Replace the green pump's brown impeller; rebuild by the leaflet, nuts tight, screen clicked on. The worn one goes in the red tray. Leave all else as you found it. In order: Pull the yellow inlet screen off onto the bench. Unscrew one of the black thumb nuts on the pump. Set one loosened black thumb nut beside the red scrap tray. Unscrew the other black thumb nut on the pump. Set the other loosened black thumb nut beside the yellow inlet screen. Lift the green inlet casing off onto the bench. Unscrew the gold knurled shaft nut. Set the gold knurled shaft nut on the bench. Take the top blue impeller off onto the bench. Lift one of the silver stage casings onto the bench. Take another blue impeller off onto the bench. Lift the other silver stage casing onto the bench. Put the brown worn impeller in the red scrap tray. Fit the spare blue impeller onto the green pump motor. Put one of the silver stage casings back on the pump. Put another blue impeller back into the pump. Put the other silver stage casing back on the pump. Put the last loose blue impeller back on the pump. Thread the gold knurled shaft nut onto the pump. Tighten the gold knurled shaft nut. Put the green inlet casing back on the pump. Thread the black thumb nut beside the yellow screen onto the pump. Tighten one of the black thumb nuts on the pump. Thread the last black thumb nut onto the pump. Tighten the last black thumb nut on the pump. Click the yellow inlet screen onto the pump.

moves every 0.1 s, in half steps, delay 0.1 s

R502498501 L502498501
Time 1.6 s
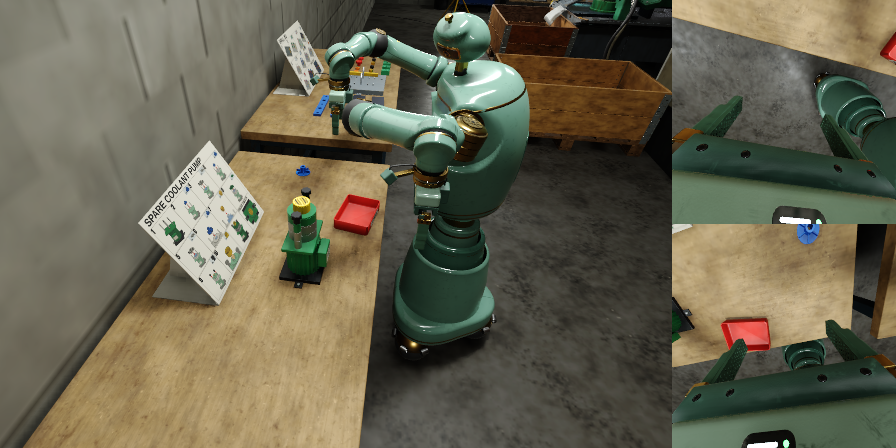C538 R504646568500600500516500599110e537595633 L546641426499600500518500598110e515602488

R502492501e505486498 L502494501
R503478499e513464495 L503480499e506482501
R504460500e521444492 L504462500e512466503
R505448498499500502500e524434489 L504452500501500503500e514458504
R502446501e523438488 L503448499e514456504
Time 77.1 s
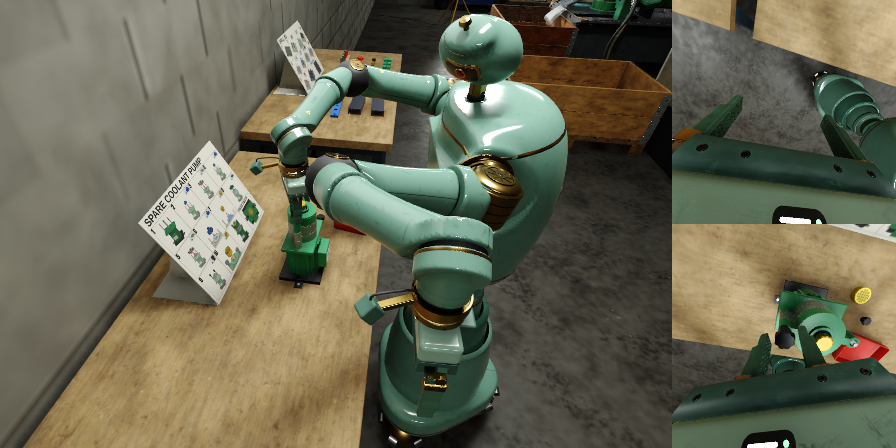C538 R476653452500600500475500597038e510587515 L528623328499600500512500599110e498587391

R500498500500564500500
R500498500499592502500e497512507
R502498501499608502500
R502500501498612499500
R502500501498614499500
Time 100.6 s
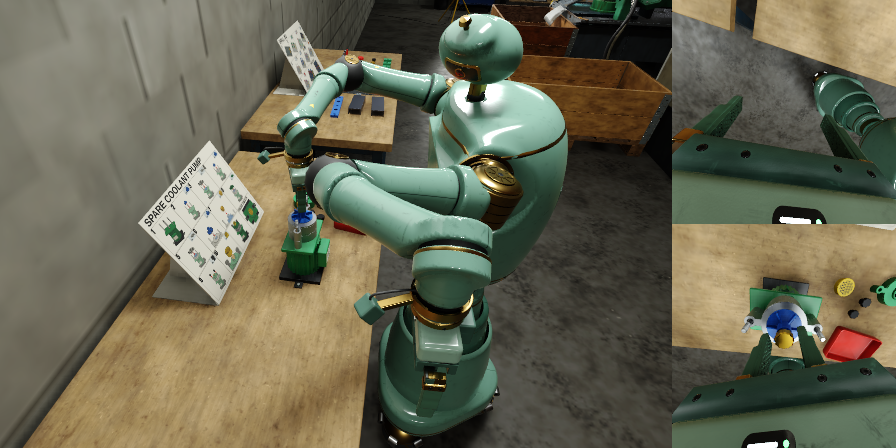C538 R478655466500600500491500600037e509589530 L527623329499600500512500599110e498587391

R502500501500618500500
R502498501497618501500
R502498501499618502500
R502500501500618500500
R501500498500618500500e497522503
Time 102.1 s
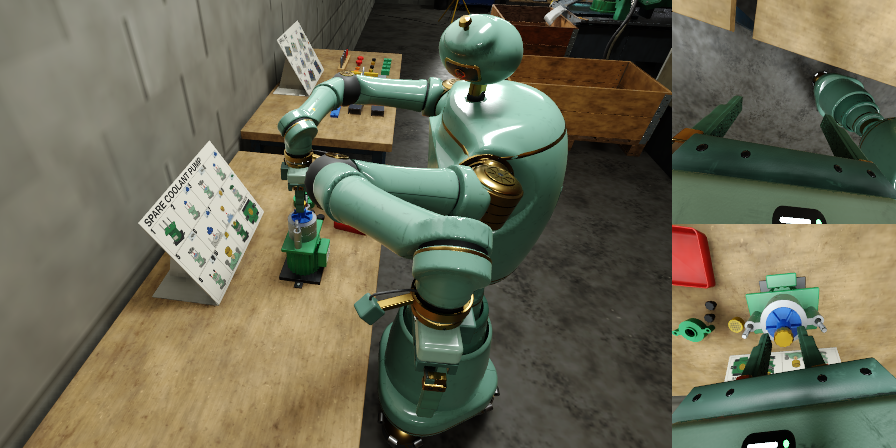C538 R478655466500600500487500401037e507601532 L528623328499600500512500599110e498587391

R500500500500616500500
R502498501500618500500
R503500499500618500500e500530496
R503500499500618500500
R502500501500618500500
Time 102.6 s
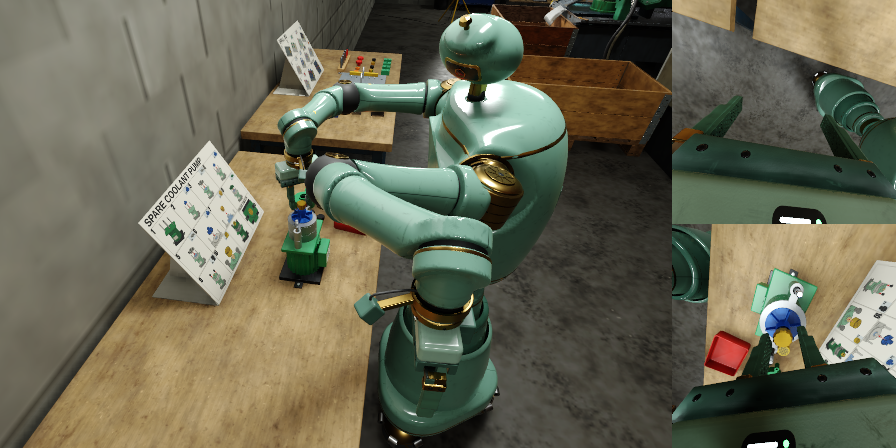C538 R478655466500600500405500469037e507607532 L528623329499600500512500599110e498587391

R502500501500618500500
R502500501500618500500
R500498500500614500500
R500500500500592500500
R502500501500566500463e505534489
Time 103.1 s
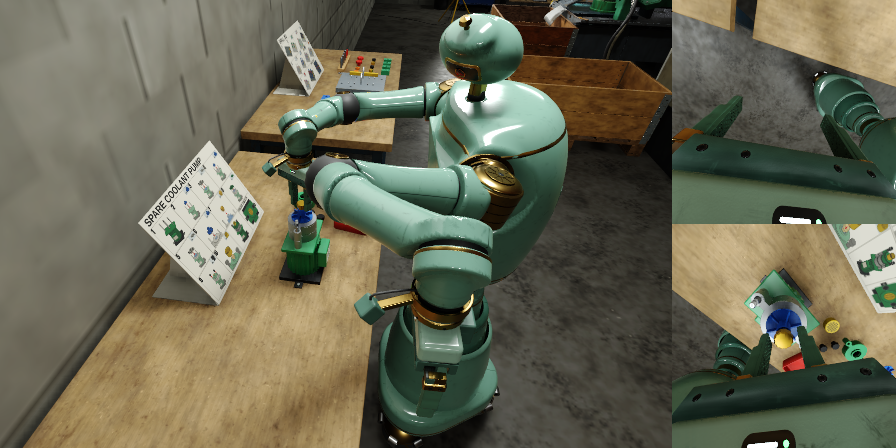C538 R478655466500600500430500571037e507614530 L528623328499600500512500599110e498587391

R502500501500536500500
hold
hold
R500500500502494501500
R500500500502464501500
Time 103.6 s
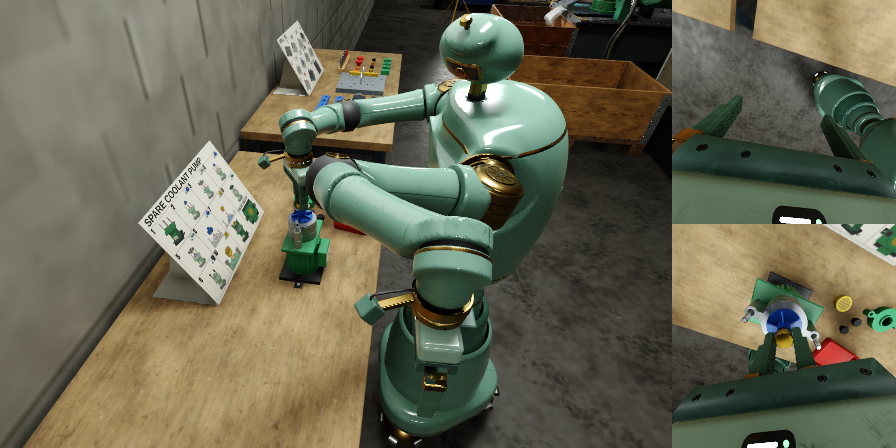C538 R478655466500600500456500590024e508619529 L528623328499600500512500599110e498587391

R500500500502432501500
R499500502502406501500
R499500502502390501500
R499498502502384501500
R499498502500382500500
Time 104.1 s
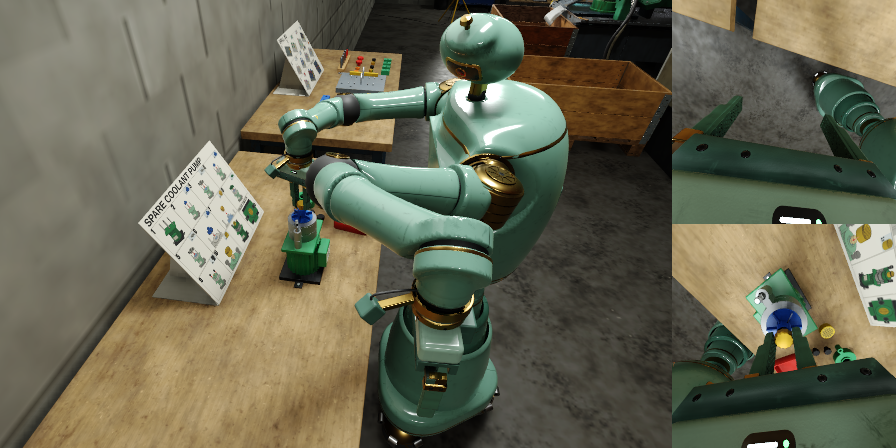C538 R478655465500600500409500542024e507613530 L528623328499600500512500599110e498587391

R499498502500382500500
R497498501501382503500
R497498501501382503500
R497498501499382502500
R497498501499382502500
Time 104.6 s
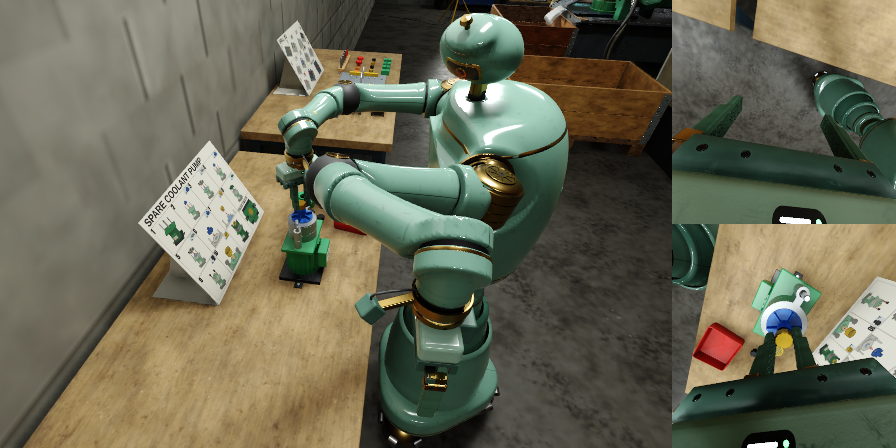C538 R479655465500600500423500437024e507605532 L528623329499600500512500599110e498587391

R497498501499382502500
R497498501499382502500
R498498499499382502500
R498498499499382502500e501482498
R496498498499382502500
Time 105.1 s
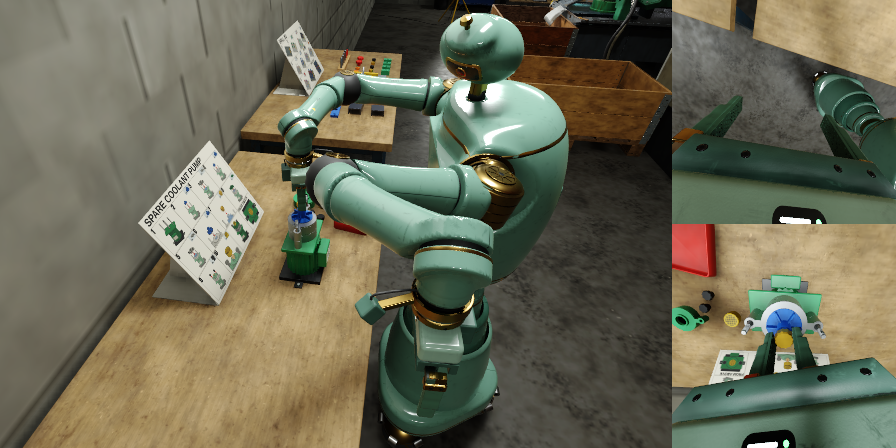C538 R479655466501600500523500403024e507599532 L528623328499600500512500599110e498587391

R496498498499382502500
R496498498499382502500
R498498499499380502500
R498498499499380502500e502488501
R498498499500382500500
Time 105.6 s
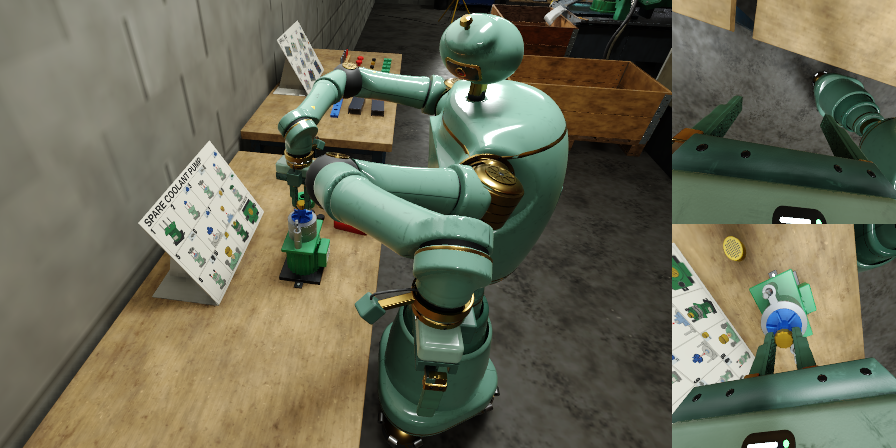C538 R479655466500600500598500479024e508593532 L528623329499600500512500599110e498587391

R498498499500382500500
R498498499500382500500
R498498499500382500500
R498498499500382500500
R498498499500382500500
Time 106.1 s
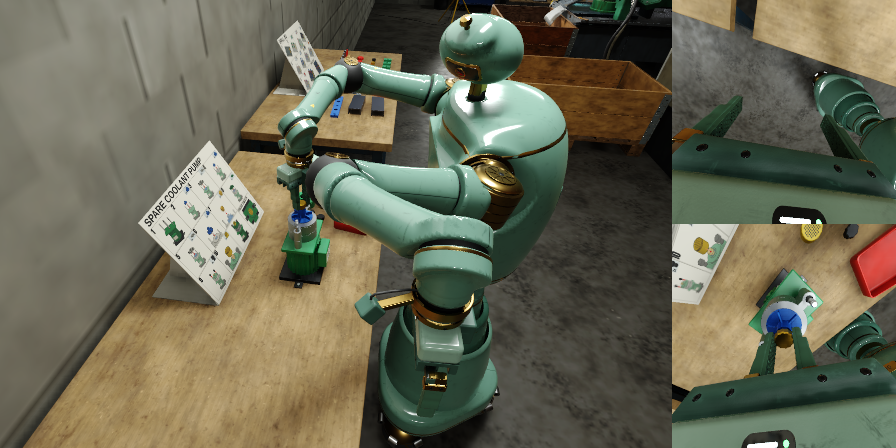C538 R478655466500600500562500579024e508590531 L528623329499600500512500599110e498587391

R498498499500382500500
R498498499500386500500
R498498499500406500500e500498496
R498498499500432500500
R498498499500464500500
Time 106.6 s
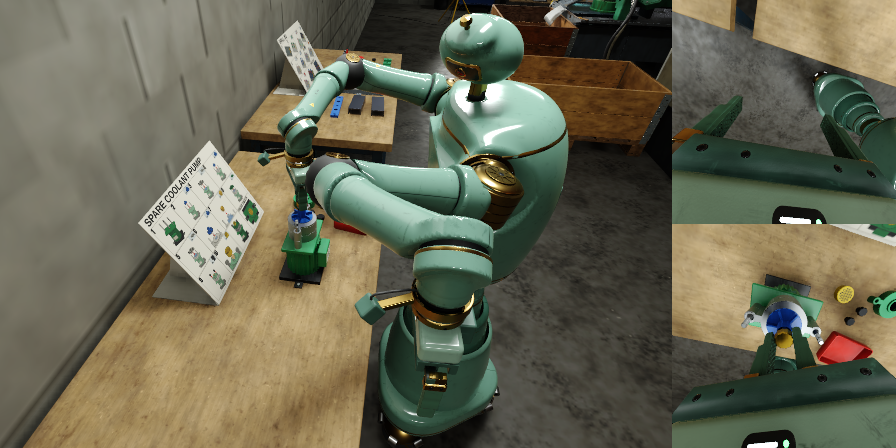C538 R478655466500600500463500593024e509588530 L528623328499600500512500599110e498587391

hold
hold
R498498499500500500513
hold
hold
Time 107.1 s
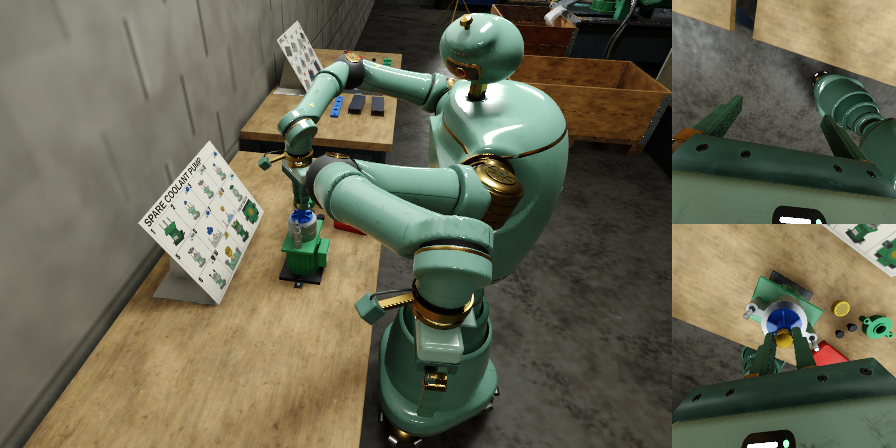C538 R478655466501600500448500585026e509587530 L528623329499600500512500599110e498587391

R502498501500502500500
R504498502500508500500
R502498501500534500500
R500500500500566500500
R500500500500594500500
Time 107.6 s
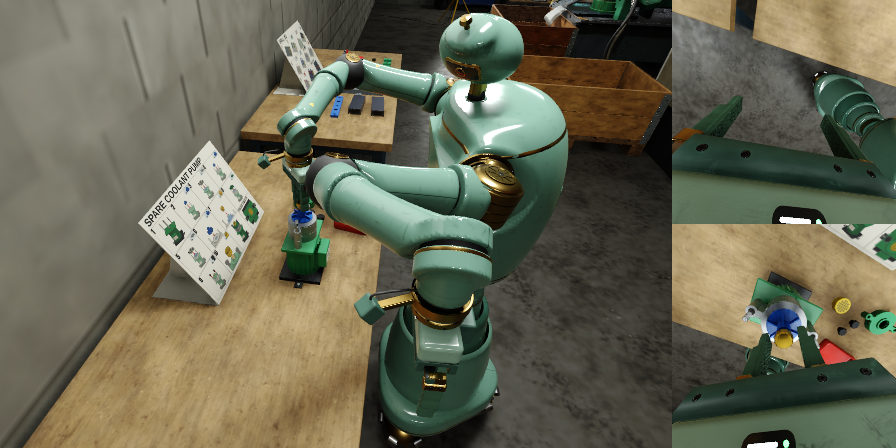C538 R478654466501600500458500591037e509587530 L528623329499600500512500599110e498587391

R502498501500610500500
R502498501500618500500
R503500499500618500500e497516503
R502500501499618502500
R500500500499618502500
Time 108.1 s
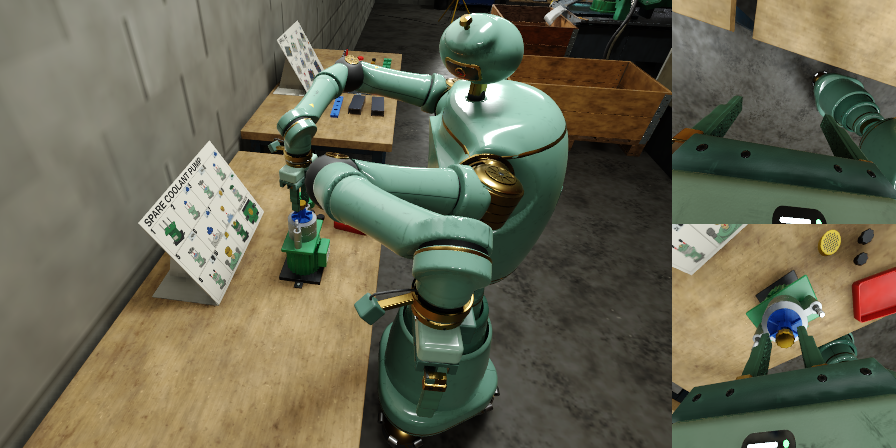C538 R478654466501600500555499584037e508590531 L528623328499600500512500599110e498587391

R500500500500618500500
R502500501498618499500
R502498501498618499500
R502498501500618500500e497520503
R500500500500618500500
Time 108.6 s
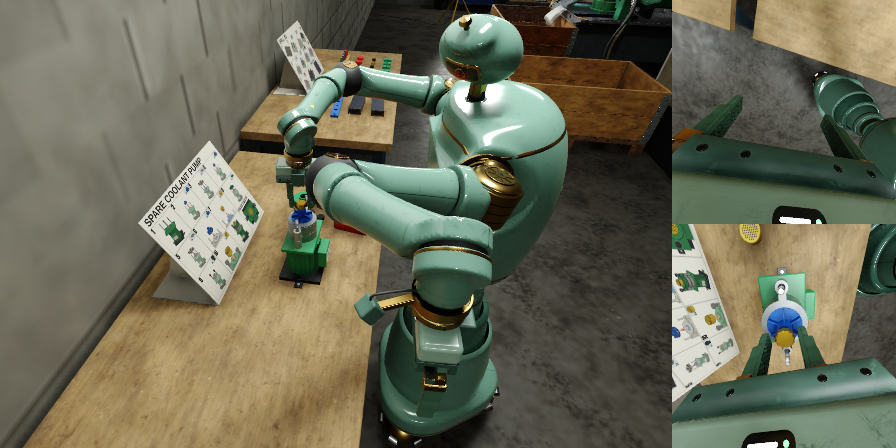C538 R478654466500600500599499487037e508593532 L528623328499600500512500599110e498587391

R500500500500618500500
R502500501500618500500
R503498499500618500500
R502500501500618500500
R500500500500618500500e498524499
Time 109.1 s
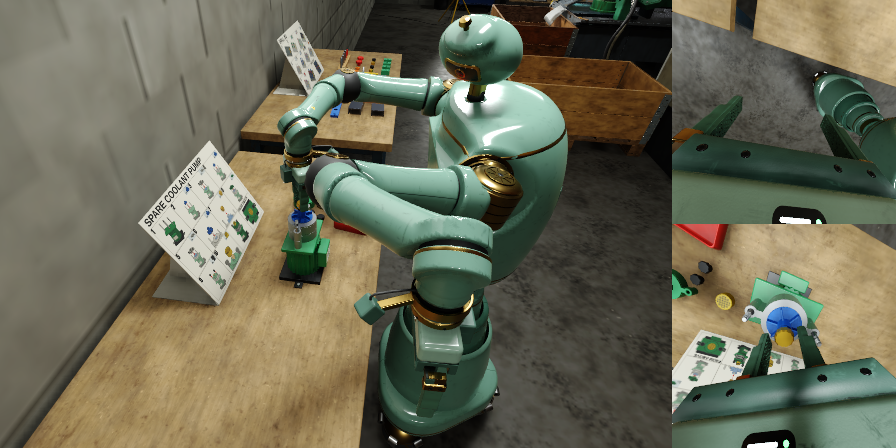C538 R478654466500600500531500405037e507598532 L528623328499600500512500599110e498587391

R502500501500618500500
R502500501500618500500
R502500501500618500500
R500498500500618500500
R503500499500618500500e500528496
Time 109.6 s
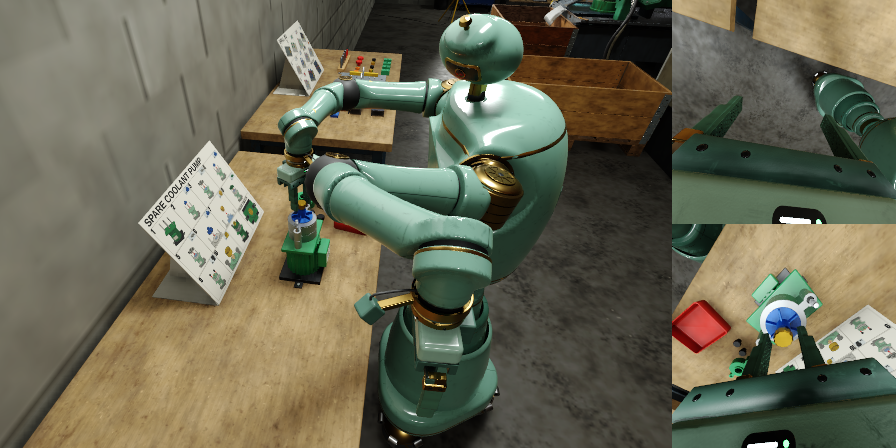C538 R478654466500600500428499431037e507604532 L528623328499600500512500599110e498587391

R503500499500618500500
R502500501500618500500
R500500500501618498500
R500500500500618500500
R502500501500614500500
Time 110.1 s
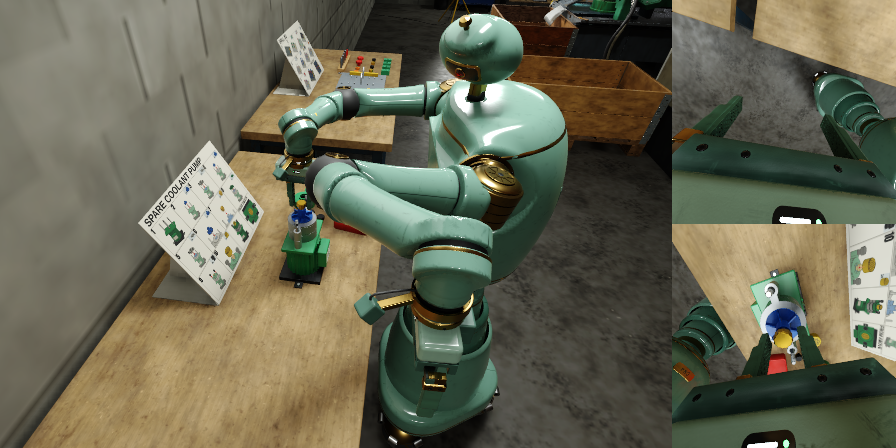C538 R478654466500600500406500535037e507611531 L528623329499600500512500599110e498587391

R502500501500592500500e503528493
R502500501500566500463e505536489
R502500501500536500500
hold
hold
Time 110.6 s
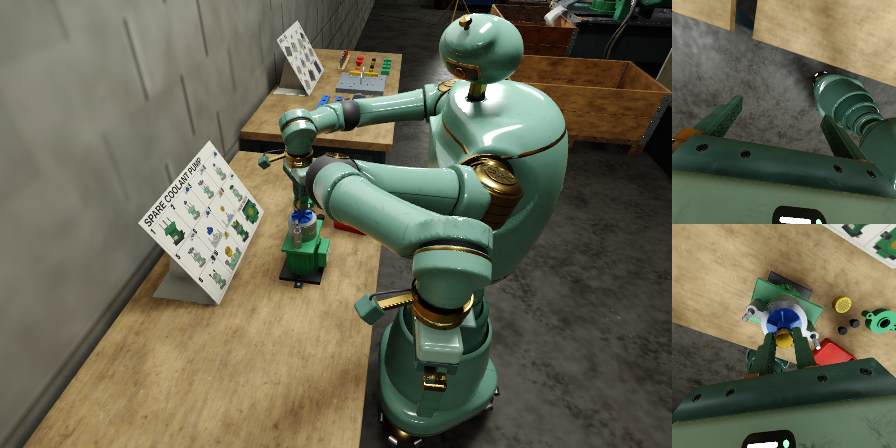C538 R478654466500600500455500590024e508618529 L528623328499600500512500599110e498587391

R500500500500492500500
R500500500500464500500
R500498500500432500500
R500498500500406500500
R499498502500390500500
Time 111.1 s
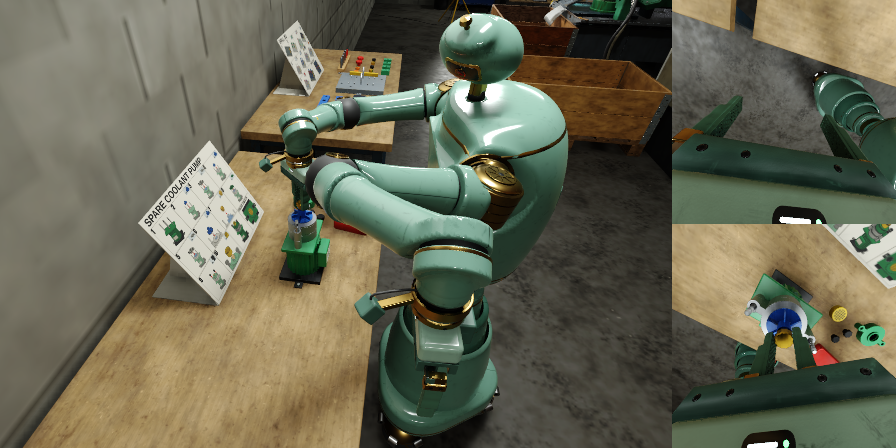C538 R478654465500600500434500575024e507616530 L528623329499600500512500599110e498587391

R499498502500384500500
R499498502502382501500
R499498502502380501500
R499498502500380500500
R499498502499382502500
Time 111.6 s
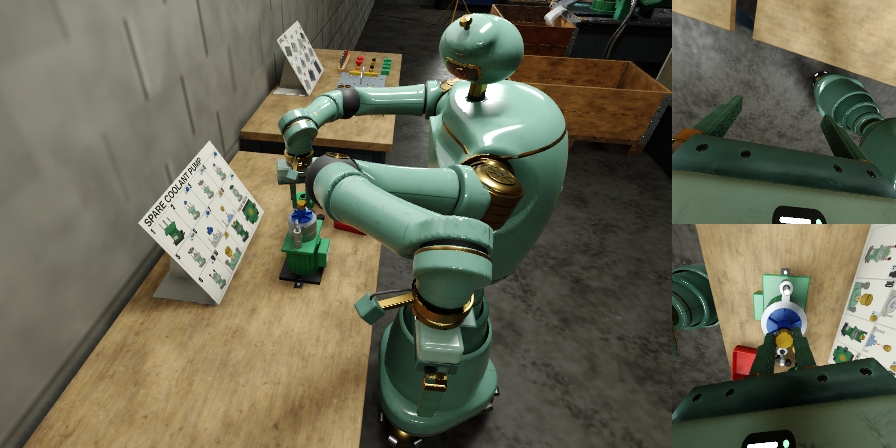C538 R478654465500600500403500476024e507608532 L528623329499600500512500599110e498587391

R497498501501382503500
R497498501501382503500
R498498499499382502500
R498498499499380502500
R498498499499380502500
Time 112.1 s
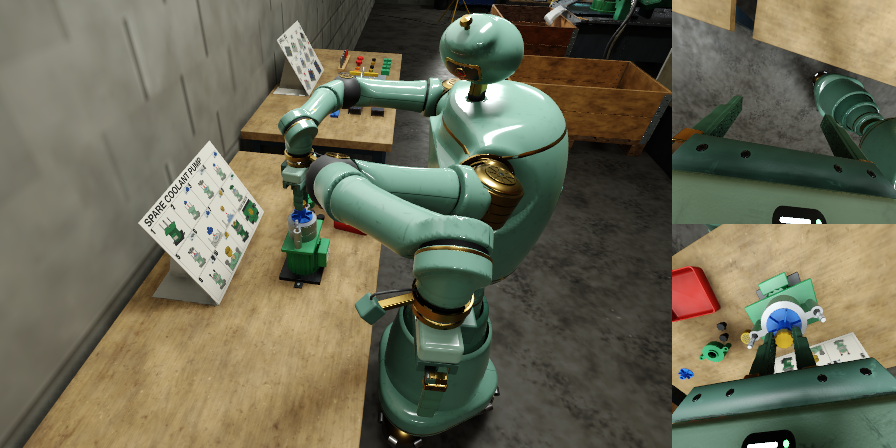C538 R479654466500600500478500402024e507601532 L528623329499600500512500599110e498587391

R498498499499382502500
R498498499499382502500e502484501
R498498499499380502500
R498498499499380502500
R499498497499382502500
